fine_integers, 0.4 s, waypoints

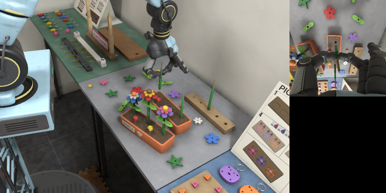R 585 144 161, 6 3 -100, 95 30 6, 3, tips 0 -16 157, 30 98 175, 0 11 160, -30 103 173. Camera 276 -736 794, 21 75 -63, 97 -25 2
58492,14372,16057,18461,25057,931,292,0,-1562,15713,3035,9816,17539,0,1061,15968,-3034,10306,17336

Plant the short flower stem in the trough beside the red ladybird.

58371,14452,15359,18525,25030,914,0,0,-1145,15528,3034,9807,17545,0,351,15626,-3034,10821,16979
